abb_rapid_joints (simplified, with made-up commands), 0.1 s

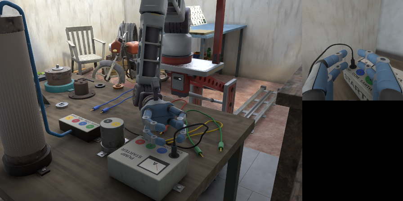R joints -23 63 96 150 72 -79, 959 413 98, 63 78 0, 78 -63 -2, 24, tips 18 -20 147, 18 20 146, -18 21 147, -18 -20 147. Torso joints 421. Camera 1405 703 395, -73 -57 -38, -61 80 -1
MoveAbsJ [-22.5,63.4,95.8,149.8,71.9,-78.6], v10, fine, tool0;
g_MoveTo 24.0;
Set_thumb [18.1,-20.1,146.7];
Set_index [18.4,19.9,146.3];
Set_middle [-18.4,20.6,146.7];
Set_ring [-18.4,-20.3,146.9];
Set_torso [421.3];

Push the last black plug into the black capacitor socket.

MoveAbsJ [-20.7,56.6,100.9,144.6,67.1,-76.1], v300, fine, tool0;
g_MoveTo 23.8;
Set_thumb [18.1,-20.0,146.6];
Set_index [18.4,20.5,146.2];
Set_middle [-18.4,20.4,146.7];
Set_ring [-18.4,-20.3,147.3];
